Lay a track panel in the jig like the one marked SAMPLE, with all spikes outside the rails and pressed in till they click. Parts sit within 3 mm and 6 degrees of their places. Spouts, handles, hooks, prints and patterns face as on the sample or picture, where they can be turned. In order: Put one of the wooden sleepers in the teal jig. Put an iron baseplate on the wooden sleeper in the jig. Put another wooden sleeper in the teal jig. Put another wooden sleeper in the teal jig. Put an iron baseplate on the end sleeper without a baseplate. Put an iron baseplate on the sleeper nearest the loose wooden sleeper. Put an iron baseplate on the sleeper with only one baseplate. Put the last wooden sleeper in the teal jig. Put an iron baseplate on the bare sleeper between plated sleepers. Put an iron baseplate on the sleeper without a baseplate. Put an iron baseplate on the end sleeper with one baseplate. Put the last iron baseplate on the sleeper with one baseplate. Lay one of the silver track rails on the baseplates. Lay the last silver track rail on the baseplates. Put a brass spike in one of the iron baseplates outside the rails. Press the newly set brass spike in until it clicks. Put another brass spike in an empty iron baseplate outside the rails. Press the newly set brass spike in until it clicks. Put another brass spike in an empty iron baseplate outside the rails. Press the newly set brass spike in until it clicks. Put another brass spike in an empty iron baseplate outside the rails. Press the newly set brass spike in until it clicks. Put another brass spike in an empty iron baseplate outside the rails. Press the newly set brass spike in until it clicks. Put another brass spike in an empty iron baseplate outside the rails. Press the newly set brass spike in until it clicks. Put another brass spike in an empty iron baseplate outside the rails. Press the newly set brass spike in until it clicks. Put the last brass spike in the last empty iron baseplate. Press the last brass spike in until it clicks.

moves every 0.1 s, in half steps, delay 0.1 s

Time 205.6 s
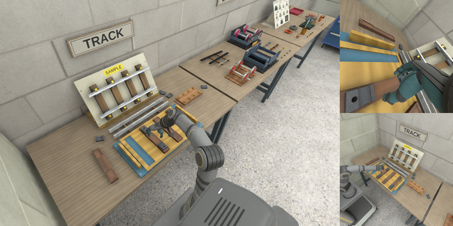C548 R486725407500600501401500515054t513506605i518572606m504572606e542656337

R371500427498454501500
R371498427498454501500
R370500426500454500500
R370500426500454500500
R370502426500454500500
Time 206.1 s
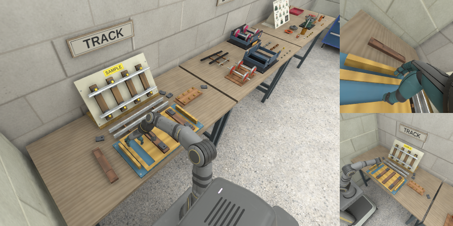C548 R460725392500600500402500482054t513506605i518572606m504572606e536659343

R371506427498454501500
R371512427498454501500
R377522431500456500500
R387532437500458500500
R417540452500466500500
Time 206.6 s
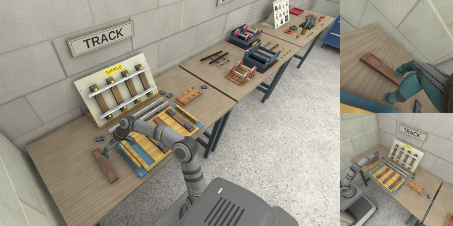C548 R433727377500600500413500451054t513506605i518572606m504572606e521669352

R447544470500476500500
R473534485
R490518494501494502500
hold
hold
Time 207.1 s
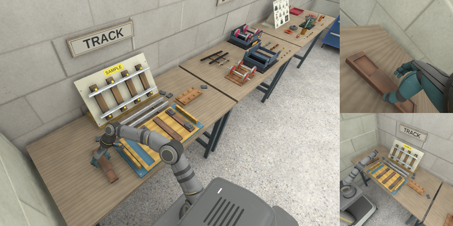C548 R422734370501600500422500437054t513506605i518572606m504572606e510678355

hold
hold
hold
R503498501
R504498503
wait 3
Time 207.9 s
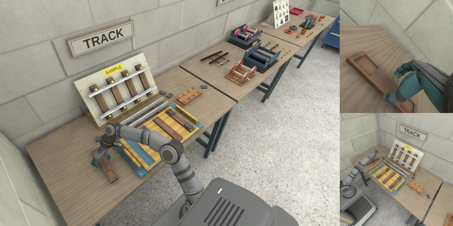C548 R422734370500600500422500437054t513506605i518572606m504572606e510678355

R503514501
R503528501500502500500
R503532501
R501526502
R501516502
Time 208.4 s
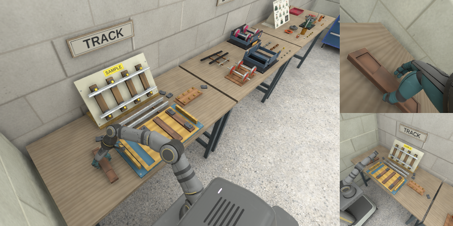C548 R422738371500600500422500438054t513506605i518572606m504572606e510679355

hold
hold
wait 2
Rt500505500i500496500m500495500
hold
Rm500495500
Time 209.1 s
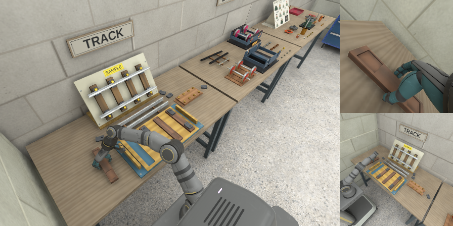C548 R422740371500600500422500438052t513507605i518572606m504572606e510679356

Rt500504500i500496500m500495500
Rt500504500i500495500m500494500
Rt500504500i500495500m500494500
Rt500499500i500495500m500499500
Ri500494500
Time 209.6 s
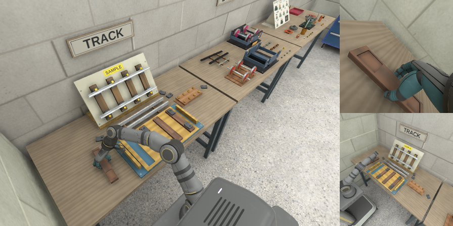C548 R422740371500600500422500438040t513512605i518565606m504564606e510679356

Rt500505499i500496499m500497499
Rt501518497i499491498m500493498
Rt502528494i499486496m500490497
Rt502529493i499484496
Rt502529492i499482495m500489497
hold
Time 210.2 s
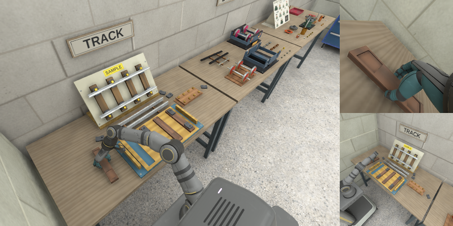C548 R422740371500600500422500438036t513513604i518562605m504563605e510679356

R500496500i500482495
R500490500
R500482500
R502472499
R505458502
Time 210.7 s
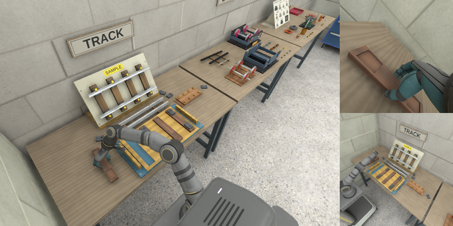C548 R422738371500600500422500438036t512513604i518562605m504563605e510679356

R513440507500498500500
R532430517500496500500
R558428530
R586440544500494500500
R605458554500494500500
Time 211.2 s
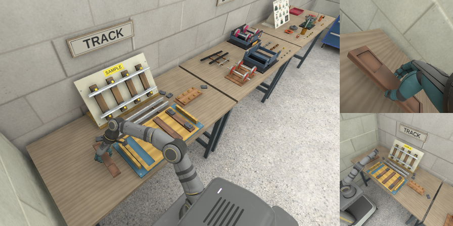C548 R428726373500600500423500436036t512513604i518562605m504563605e513675354

R616476557499494498500
R620490560499494498500
R621502559499494498500
R620512560500494500500
R607524553500494500500
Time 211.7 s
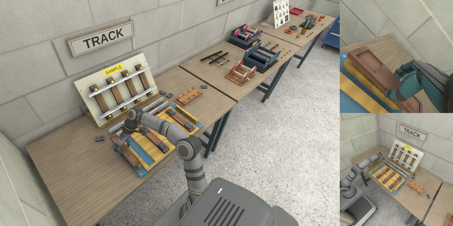C548 R451723385500600500426500433036t512513604i518562605m504563605e527669355

R588536543
R562542530499496498500
R535544517
R516534509
R506520503
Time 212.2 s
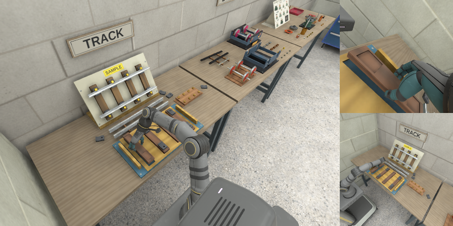C548 R466730392500600500428500431036t512513604i518562605m504563605e535669356

R503508501
hold
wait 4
R497500499
hold
hold
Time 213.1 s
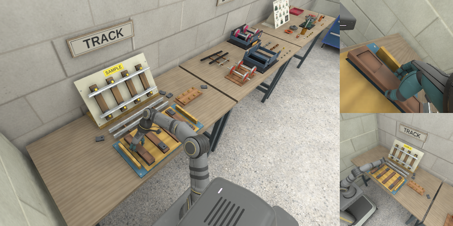C548 R466732392501600500428500431036t512513604i518562605m504563605e535669357

R500498500
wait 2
R503506501501500502500
R503514501502502504500
R503516501
R501514502
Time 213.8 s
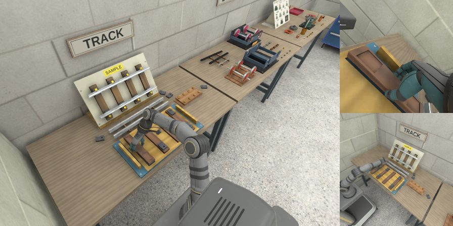C548 R466733392500600500428500431036t512513604i518562605m504563605e535669357

R500512500t503528492
R500512500
hold
hold
hold
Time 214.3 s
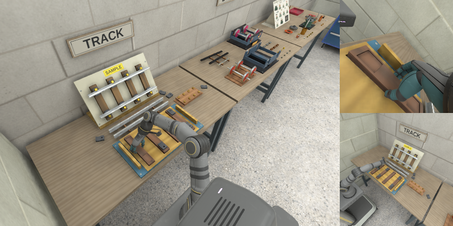C548 R466736392499600501427500432036t513513604i518562605m504563605e536670357

hold
R501500502t501515497i499491498m500494498
Rt499500500i500499500m500499500
Rt500499500i500501500m500501500
Rt500499500i500502500m500502500
R500498500t500499500i500502500m500503500
R500494500t500498500i500503500m500503500
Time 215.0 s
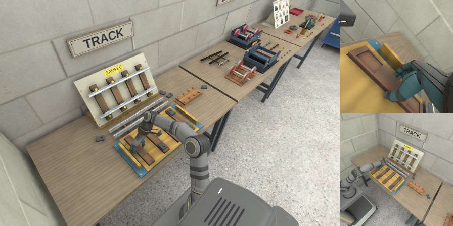C548 R466736392499600501427500432041t512511604i518564605m504564606e536670357

R500490500t500493500i500508500m500508500
R500484500t500493500i500510500m500509500
R500476500
R496468502500502500500t500498500i500504500
R489458509500508500500
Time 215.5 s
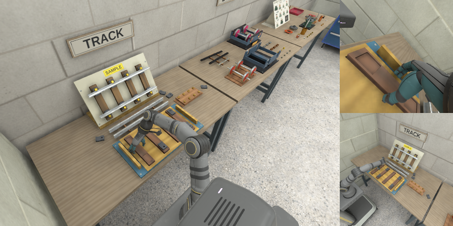C548 R466734392499600501427500432057t512504605i518574606m504574606e536669357

R479450516500514500500
R476452518500516500500
R476460515500514500500
R487474509
R493486504
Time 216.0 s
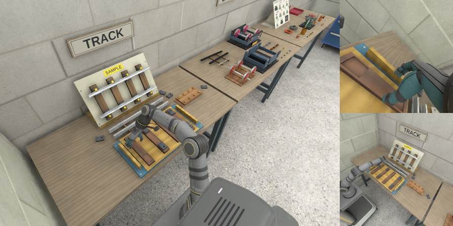C548 R462725395499600501421500438058t512504605i518575606m504574606e534669356

hold
hold
hold
B501501500
B506506500
B517515500
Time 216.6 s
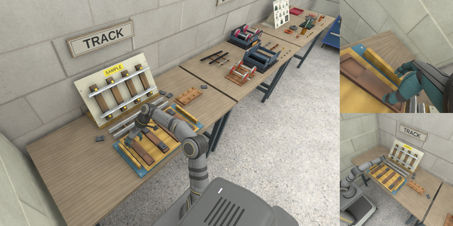C548 R462724395499600501421500439058t512504605i518575606m504574606e533669356

B530525500
B540533500
B545537500
R498500501 B545537500
B541534500
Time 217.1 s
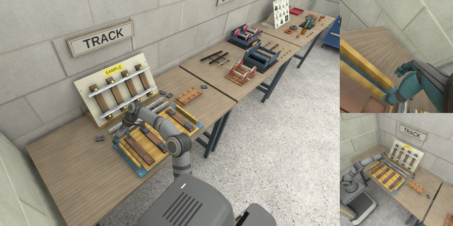C548 R442724397499600501421500439058t512504605i518575606m504574606e513669358

B534528500
B523519500
B511509500
hold
hold
